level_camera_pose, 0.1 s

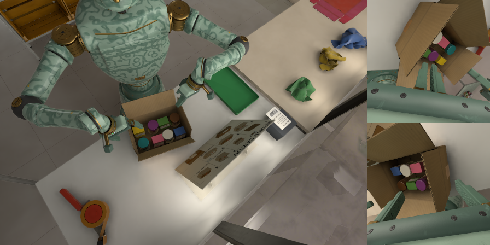R -197 805 291, 38 91 15, -86 41 -32, 110. L 17 785 424, -43 87 -26, -58 -48 -65, 8. Base. Camera 1765, 4 92 39, 100 -5 0
R451701323538591515414541468110 L504696356457587474442452435008 B500500500

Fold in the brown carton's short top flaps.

R455703321539591515415542468110 L513697358450583475432445451009
